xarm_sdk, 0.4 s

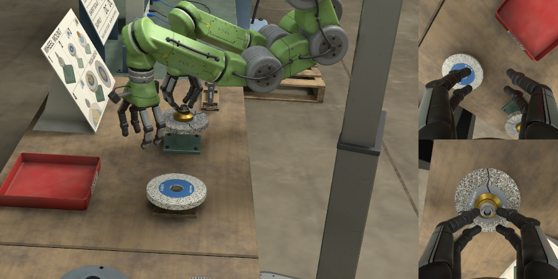R 403 74 133, 0 0 -100, 73 69 0, 28, tips 18 -22 147, 18 22 147, -18 22 147, -18 -21 146. L 398 393 173, 0 0 -100, 85 -53 0, 62, tips 18 39 147, 18 -39 147, -18 -39 147, -18 39 147. Base. Camera -144 1710 895, 24 -86 -45, -95 -29 6
right.set_servo_cartesian([403.1, 74.1, 133.2, 179.9, -0.1, 133.4])
right.set_gripper_position(187)
right.move_thumb(18.4, -21.9, 147.0)
right.move_index(18.4, 21.8, 146.6)
right.move_middle(-18.4, 21.8, 146.6)
right.move_ring(-18.4, -21.4, 146.1)
left.set_servo_cartesian([397.8, 392.5, 173.3, 180.0, 0.0, 58.3])
left.set_gripper_position(417)
left.move_thumb(18.4, 39.2, 146.6)
left.move_index(18.4, -38.7, 146.8)
left.move_middle(-18.4, -38.7, 146.8)
left.move_ring(-18.4, 38.7, 146.8)
base.move(0.0, 0.0, 0.0)

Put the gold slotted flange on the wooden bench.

right.set_servo_cartesian([392.2, 69.6, 133.5, 179.9, 0.0, 94.2])
right.set_gripper_position(189)
right.move_index(18.4, 21.6, 146.7)
right.move_middle(-18.4, 21.3, 145.8)
right.move_ring(-18.4, -20.9, 145.8)
left.set_servo_cartesian([397.9, 392.4, 173.2, 179.9, 0.0, 58.3])
left.set_gripper_position(420)
left.move_thumb(18.4, 38.6, 146.8)
left.move_index(18.4, -39.0, 146.8)
left.move_middle(-18.4, -39.0, 146.8)
left.move_ring(-18.4, 39.1, 146.8)
base.move(-0.1, 0.0, 0.0)
